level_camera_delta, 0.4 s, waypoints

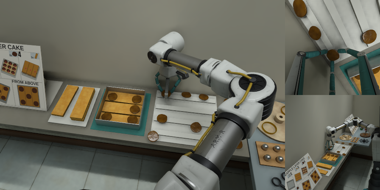R 100 780 663, 1 100 3, -93 2 -36, 42, tips 0 -27 198, 25 13 199, -25 13 199. Base. Camera 1610, -1 77 64, 100 2 0

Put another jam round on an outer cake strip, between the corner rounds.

R487471498500499500485t500501500i496499499m504498499 B500500500
